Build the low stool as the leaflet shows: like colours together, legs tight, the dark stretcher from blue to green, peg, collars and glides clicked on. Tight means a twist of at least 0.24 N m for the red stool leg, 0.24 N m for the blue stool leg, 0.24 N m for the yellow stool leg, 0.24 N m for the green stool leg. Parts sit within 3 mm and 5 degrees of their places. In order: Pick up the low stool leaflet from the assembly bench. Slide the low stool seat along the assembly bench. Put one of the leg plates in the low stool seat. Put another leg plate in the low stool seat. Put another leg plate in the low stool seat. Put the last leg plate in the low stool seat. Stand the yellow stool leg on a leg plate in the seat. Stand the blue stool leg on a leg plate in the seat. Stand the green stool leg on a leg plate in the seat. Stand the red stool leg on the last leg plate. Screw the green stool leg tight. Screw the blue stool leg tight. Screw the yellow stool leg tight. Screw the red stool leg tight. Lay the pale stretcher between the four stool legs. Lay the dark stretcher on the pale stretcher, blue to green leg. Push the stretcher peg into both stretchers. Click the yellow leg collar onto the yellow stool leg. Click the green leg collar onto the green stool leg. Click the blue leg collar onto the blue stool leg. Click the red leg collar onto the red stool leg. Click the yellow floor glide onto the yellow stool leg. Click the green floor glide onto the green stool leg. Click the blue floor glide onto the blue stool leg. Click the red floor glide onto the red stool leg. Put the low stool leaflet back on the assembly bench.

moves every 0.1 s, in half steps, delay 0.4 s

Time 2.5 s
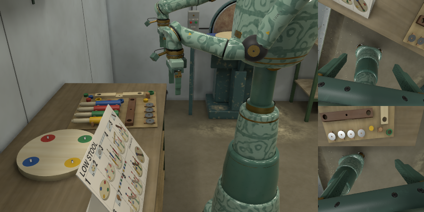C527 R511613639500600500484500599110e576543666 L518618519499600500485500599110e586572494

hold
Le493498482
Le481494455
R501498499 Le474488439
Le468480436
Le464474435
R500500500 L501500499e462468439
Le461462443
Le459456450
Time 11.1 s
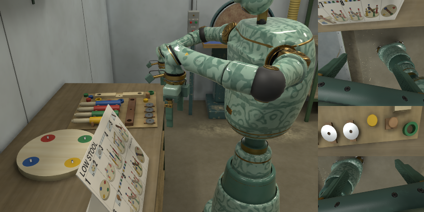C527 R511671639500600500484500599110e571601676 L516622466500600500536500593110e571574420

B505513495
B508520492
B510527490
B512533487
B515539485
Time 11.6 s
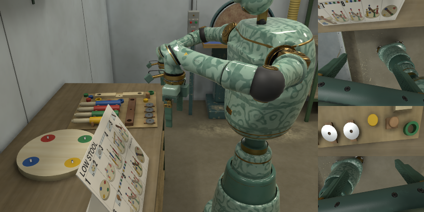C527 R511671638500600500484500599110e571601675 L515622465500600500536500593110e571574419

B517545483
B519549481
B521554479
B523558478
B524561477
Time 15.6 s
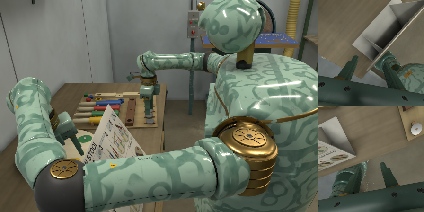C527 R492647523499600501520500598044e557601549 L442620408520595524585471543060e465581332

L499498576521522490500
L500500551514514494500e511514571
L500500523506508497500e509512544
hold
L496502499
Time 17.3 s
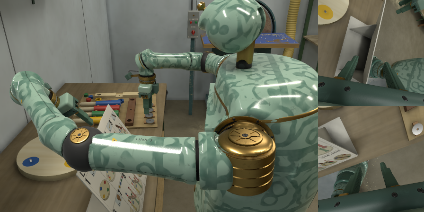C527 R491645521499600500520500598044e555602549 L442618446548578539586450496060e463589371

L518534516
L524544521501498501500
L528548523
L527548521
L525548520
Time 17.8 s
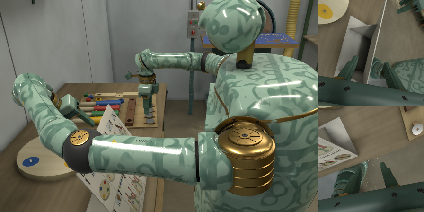C527 R491645521499600500520500598044e555602549 L444620447548578539586450496060e463591371

L524544519
L517532514
L510522510
L504512504
hold
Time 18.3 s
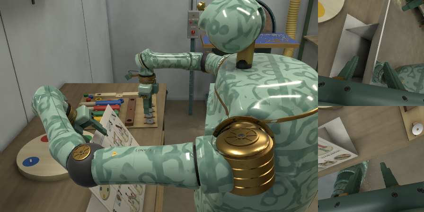C527 R491645521499600500520500598044e555602549 L451633453547579540587450496060e464600370

hold
L497502497501500499460
L497502497501500499460
L497502497500500500460
L497502497500500500480
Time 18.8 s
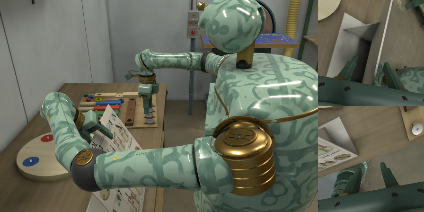C527 R491645521499600500520500598044e555602549 L454638456547579540587450496060e465603371

hold
L496504499
hold
hold
L496496499
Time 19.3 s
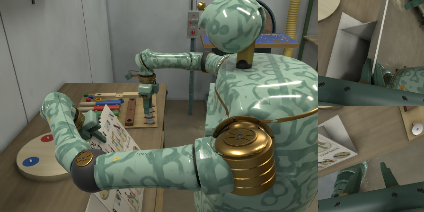C527 R491645521499600500520500598044e555602549 L455638456547578541587450496003e465603371

L496488499
L499472499
L499460499
L496452496
L494452491501496499500
L490460482501490499500
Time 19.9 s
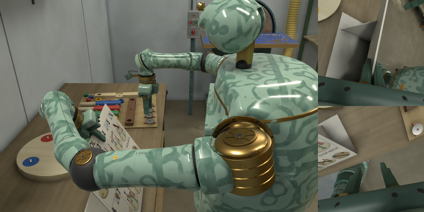C527 R490645521499600500520500598044e555602549 L454636456547578540587450496003e465602371

L488470470500484500500
L485482456501476499500
L479492445501472499500
L477498439500470497500
L478500438499468496500
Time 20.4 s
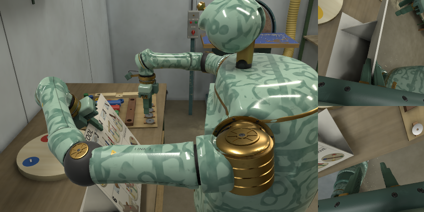C527 R491645521499600500520500598044e555602549 L454625454545578542587450499003e463596368

L478500438500466497500
L477500436499466499500
L477500436499468499500
L477502436500468497500
L477502436500468497500
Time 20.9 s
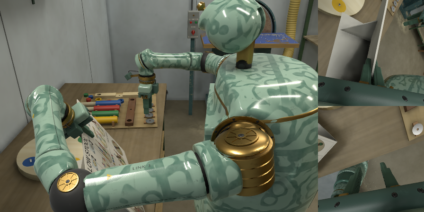C527 R491645521499600500520500598044e555602549 L448622438530578555582450526003e463598347

L475500435500468497500
L475500435500468497500
L475502435499468499500
L475500435499468499500
L477500433500466497500
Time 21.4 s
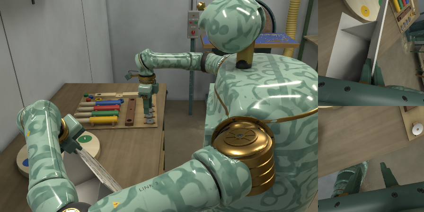C527 R491645521499600500520500598044e555602549 L442622421511578561569450552003e468598326

L477500433501466499500
L477500433501468499500
L477502433500468497500
L477502436499468499500
L479502442499472499500
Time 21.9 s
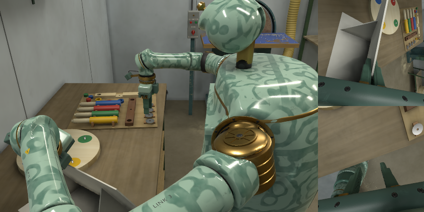C527 R491645521499600500520500598044e555602549 L436622403491578561548450572003e476596310

L482500450501476499500
L485500462501482499500
L490502476500488500500
L493502487
hold
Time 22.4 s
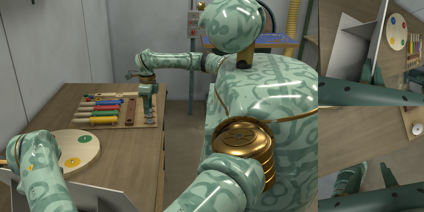C527 R491645521499600500520500598044e555602549 L431622387474579556525450583003e486594299

L497500497501500499500
hold
hold
hold
hold
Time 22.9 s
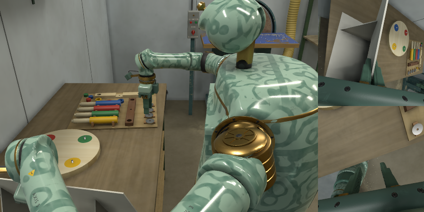C527 R491645521499600500520500598044e555602549 L429622383469579553518450585003e489593296

L499502499
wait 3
B500498501
B501491503
B502480507
B504470511
B505462514
B505455516
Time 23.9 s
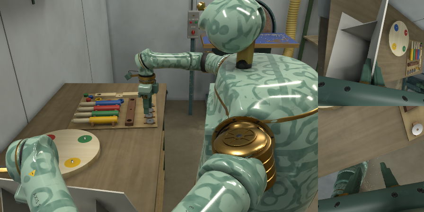C527 R490645521499600500520500598044e555602549 L430622383469579553518450585003e489593296

B505450518
L504494504501500501500 B506448519
L508492511 B506447518
B506449517
B506453517
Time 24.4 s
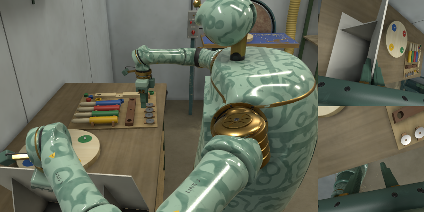C527 R486645537500600501515500599044e551602567 L432623395467579552513449585003e495593311

B505460515
B503467512
B502477508
B501488504
hold
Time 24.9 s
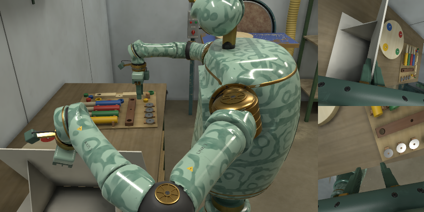C527 R480645560500600500508500600044e543601593 L436623415463579549508450586003e504593334

hold
hold
hold
hold
hold
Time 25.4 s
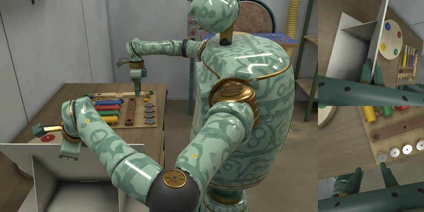C527 R478645566500600500506500600044e539601604 L437623421462579549506450586003e508593343

hold
L501502499
L503510500
L504522499
L503532497
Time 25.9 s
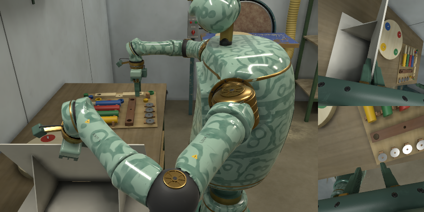C527 R478645566500600500506500600044e539601603 L437623420462578549506450586003e508593343

L501540499
L503540500
L503530500
L503520500500500500500
L503508500
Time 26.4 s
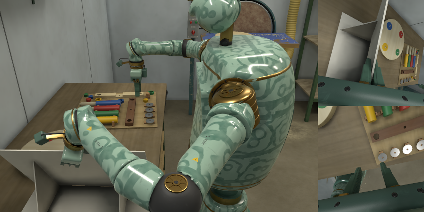C527 R478645566500600500506500600044e539601603 L437628420461578549506449586003e509595343

hold
L501498499
hold
hold
L503502500
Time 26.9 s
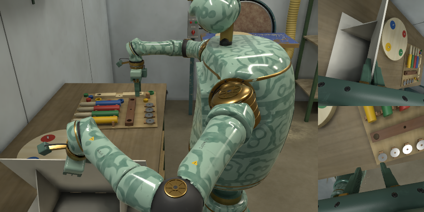C527 R478645566500600500506500600044e539601603 L437635420461578549506450586003e509598343

L503506500
L503510500
L500510500
L500508500
L501498499500500500500
L501498501501500499500
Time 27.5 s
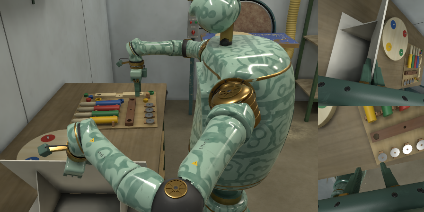C527 R478645566500600500506500600044e539601603 L437637420461578549506450586003e510598343

L501498501
hold
hold
hold
L500498500501500499540
L501500501501500499540
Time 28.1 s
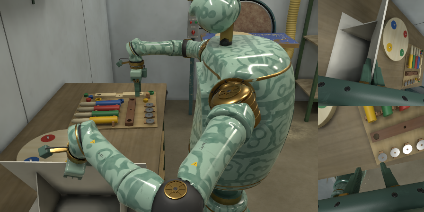C527 R478645566500600500506500600044e539601603 L437638420460578548506450586003e510599343

L501500501501500499540
L503500500500500500524
hold
hold
hold
L504488493
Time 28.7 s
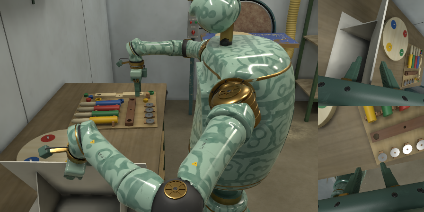C527 R478645566500600500506500600044e539601603 L437638420461578549506449586044e509599343

L513470482
L526446469
L537428455
L536428457
L529444466
L516466479
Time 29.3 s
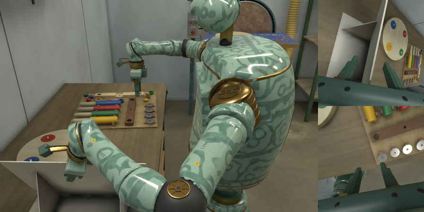C527 R478645566500600500506500600044e539601603 L438636419461578549506450586060e511597341

hold
L501498499
hold
hold
hold
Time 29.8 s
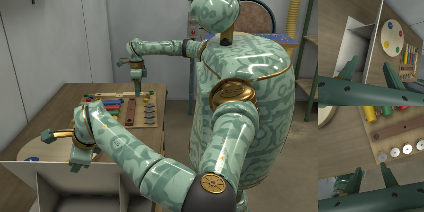C527 R478645566500600500506500600044e539601603 L446620409460578548506450586060e521590336

L501498501
L503496503
hold
hold
hold
R486506491499496501482 L507500490494500494484
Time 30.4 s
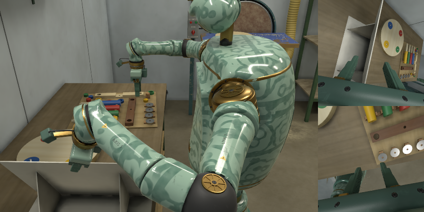C527 R478645566500600500506500600044e539601603 L446619409461578548506450586060e521590336

R466516483500492503500 L517502478486502489500
R439528470500486506500 L529506458475506483500
R418538460499480507500 L539510442466508477500
R406544452499476507500 L546510435462508473500
R403546450500476508500 L549508433459508470500
R399548448500476511500e431560424 L549506433459508470500
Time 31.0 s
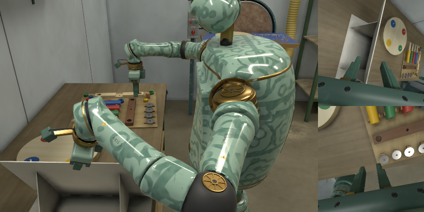C527 R474647564499600500503500600026e536604602 L448619407464582545505454589044e521589336

R399548448498476513500e436556417 L544504437462508473500
R400548450498476510500 L533504451471506479500
R400546450498476510500 L523502466480504486500
R404544451500476511500 L511500483490502493500
R410542454500478511500
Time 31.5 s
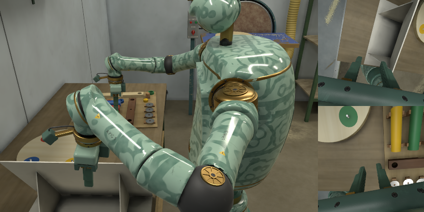C527 R449659551493600497482501598026e516619586 L460621390489598515505485599044e520586336

R434530467498484510500
R456518478500490508500
R479508490
hold
hold
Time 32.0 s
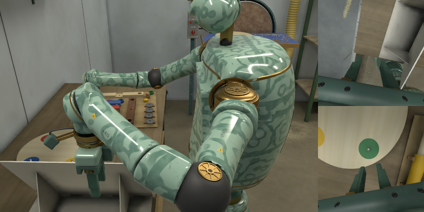C527 R423672538487599493461501592026e499625562 L466622382500600500507500600044e519585337

hold
hold
hold
R501498501
R503498506
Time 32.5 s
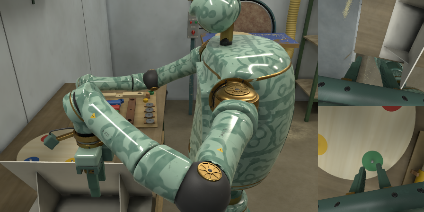C527 R417674535485599493456500590026e496624556 L466622382500600500507500600044e519585337

hold
hold
hold
R494510497500498500500
R492522497
R493530499
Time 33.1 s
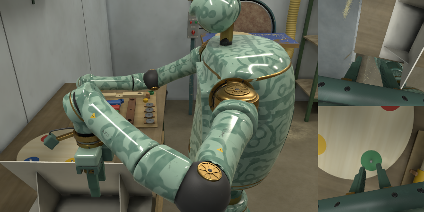C527 R417674535484598493457500590026e496624557 L466622382500600500507500600044e519585337

R497534500
R501534501
R501528501
R500520500
R501512499
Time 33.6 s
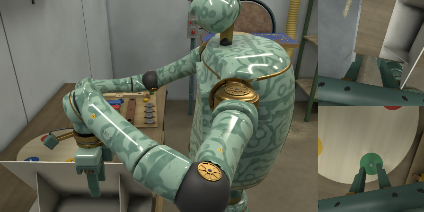C527 R416680535485599492456500590026e495624555 L466622382500600500507500600044e519585337

R501506499
hold
hold
R500498500500500500474
hold
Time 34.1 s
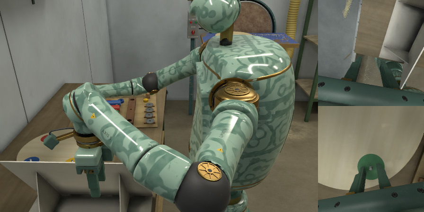C527 R416686535484598492456500590026e495626553 L466622382500600500507500600044e519585337

hold
hold
hold
hold
R508498500
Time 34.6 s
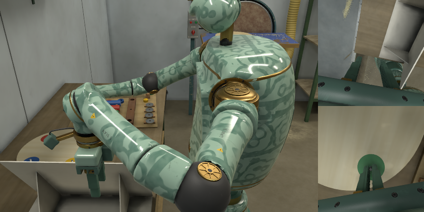C527 R416686535484598492456500590007e495626552 L466622382500600500507500600044e519585337

R517498497
R530498493
R543498492
R554498489
R564500488
R572500485
R582498484
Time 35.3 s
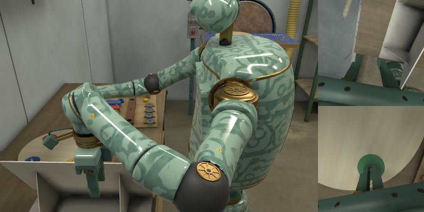C527 R417686534484598493456500590008e498628555 L465622382500600500507500600044e519585337

R585498481
R582500481
R582500481
R585500481
R585500481
